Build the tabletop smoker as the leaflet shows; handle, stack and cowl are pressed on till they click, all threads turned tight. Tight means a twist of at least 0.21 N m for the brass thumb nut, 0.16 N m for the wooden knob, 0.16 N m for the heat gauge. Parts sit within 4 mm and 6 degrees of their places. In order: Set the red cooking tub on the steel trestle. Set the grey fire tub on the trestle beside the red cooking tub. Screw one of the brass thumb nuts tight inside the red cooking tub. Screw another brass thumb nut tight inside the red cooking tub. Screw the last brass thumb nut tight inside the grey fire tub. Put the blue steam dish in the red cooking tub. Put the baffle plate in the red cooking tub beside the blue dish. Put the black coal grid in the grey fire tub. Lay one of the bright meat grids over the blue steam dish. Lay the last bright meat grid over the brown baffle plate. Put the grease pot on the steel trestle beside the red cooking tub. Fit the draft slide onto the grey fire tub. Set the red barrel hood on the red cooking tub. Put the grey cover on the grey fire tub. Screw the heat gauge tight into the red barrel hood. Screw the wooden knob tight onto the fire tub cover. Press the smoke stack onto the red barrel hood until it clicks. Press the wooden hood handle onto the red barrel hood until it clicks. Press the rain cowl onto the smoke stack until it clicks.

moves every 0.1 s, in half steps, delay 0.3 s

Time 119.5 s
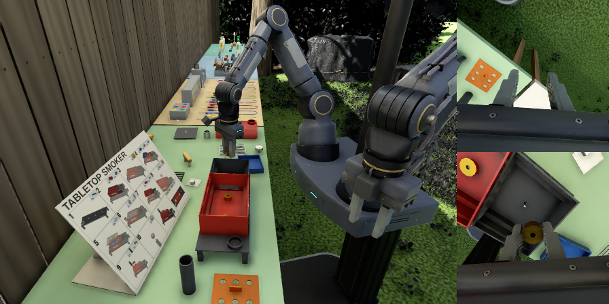C528 R502632476500600500433500574027e536524524 L567597353500600500555500416039e627511395

hold
hold
hold
R501500503
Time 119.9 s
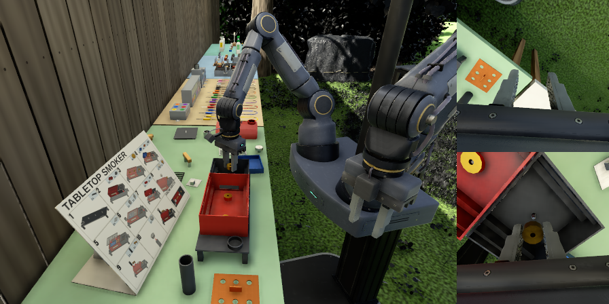C528 R503640474500600500428500570027e532527522 L567597353500600500555500416039e627511395

hold
R503504502
R502512504
R501524503
R502536501
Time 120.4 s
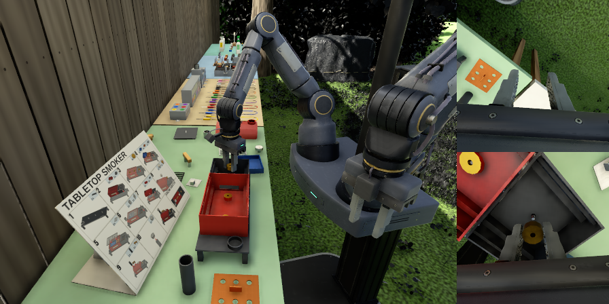C528 R503641474500600500428500570027e532527522 L567597353500600500555500416039e627511395

R502538501
R502528501
R502516501
R502512501
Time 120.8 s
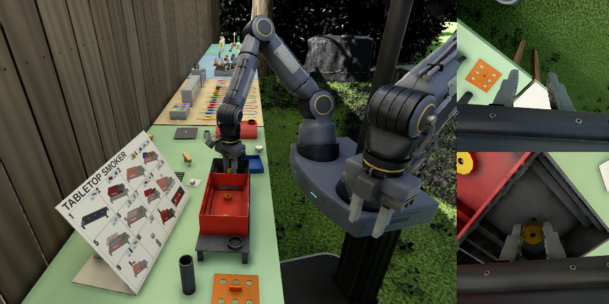C528 R503648475500600500428500570027e527530520 L567597353500600500555500416039e627511395

R502512501
R502510501
R502506501
hold
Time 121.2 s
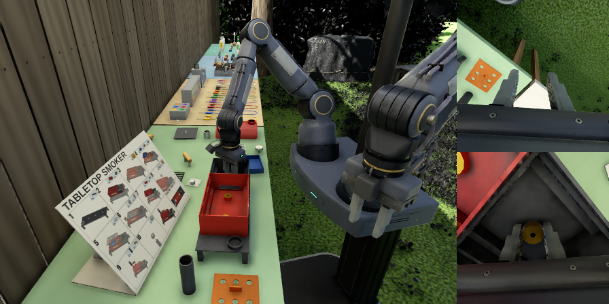C528 R503652475500600500428500570027e525532518 L567597353500600500555500416039e627511395

hold
R502504501500550500500
R502502501500600500500e512484463
R503502502500618500500
R503502502500622500500
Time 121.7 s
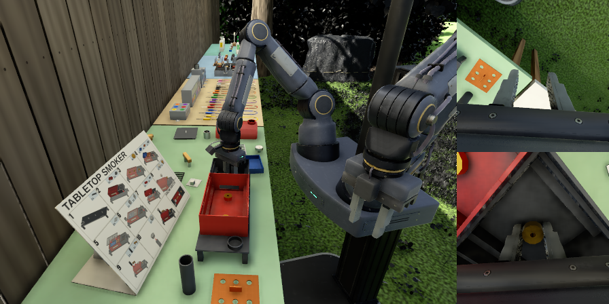C528 R503652475500600500432500573027e525531517 L567597353500600500555500416039e627511395

R504502500500624500500
R504502500500624500500
R504502500500620500500
R504502500500622500500e518492450
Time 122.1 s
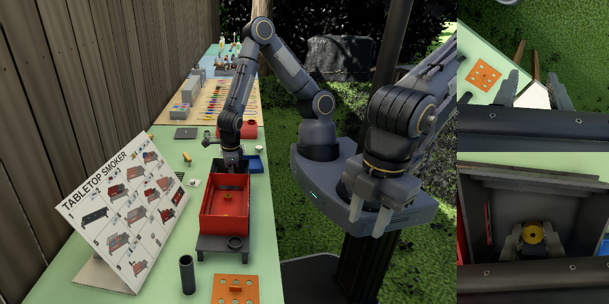C528 R503652475500600500500500600027e528528511 L567597353500600500555500416039e627511395

R504502498500622500500
R504502498500620500500
R504502498500622500500
R504502498500622500500
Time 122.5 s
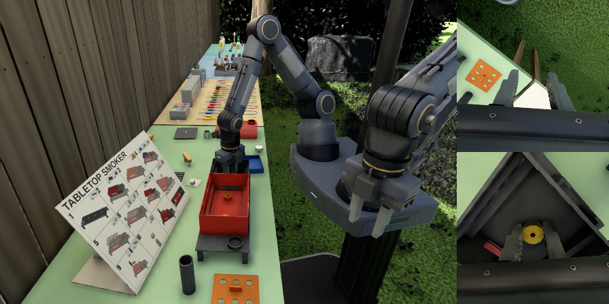C528 R503652475500600500585500553027e533525500 L567597353500600500555500416039e627511395

R502502497500620500500
R502502497500620500500e517504447
R502502497500620500500
R501502498500620500500
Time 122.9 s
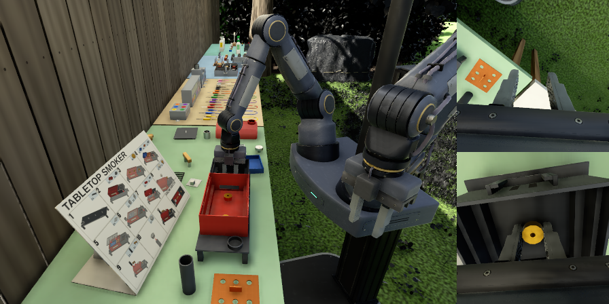C528 R503652475500600500597500477027e535524493 L567597353500600500555500416039e627511395

R501504498500620500500
R499504497500620500500
R499504497500620500500e521514445
R498504499499622502500
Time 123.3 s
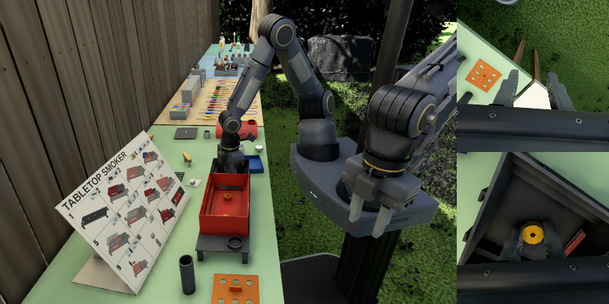C528 R503652475500600500532500405027e540525480 L567597353500600500555500416039e627511395

R498504499499620502500
R500504500500622500500
R500504500500622500500e523528442
R500504500500620500500
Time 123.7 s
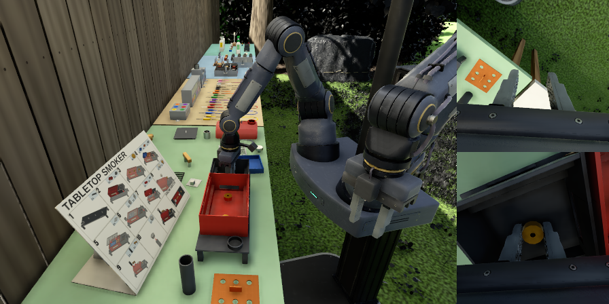C528 R503652475500600500456500410027e544527473 L567597353500600500555500416039e627511395

R500504500500620500500
R500504500500620500500
R502504501502624501500
R502504501500620500500e520540447
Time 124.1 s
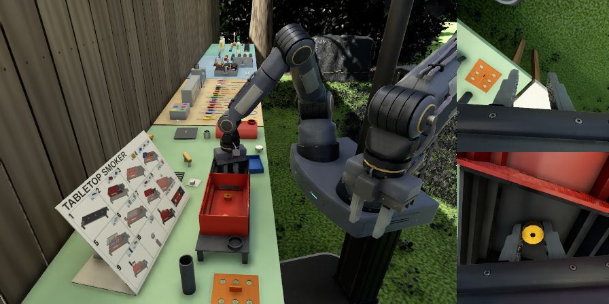C528 R503652475500600500402500480027e549532461 L567597352500600500555500416039e627511395

R502504501500620500500
R502504501500614500500
R502504501500570500500
hold
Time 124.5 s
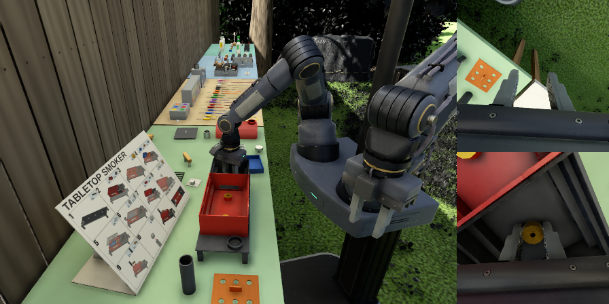C528 R503652475500600500431500572027e554541448 L567597352500600500555500416039e627511395

hold
hold
R502504501500502500512
hold
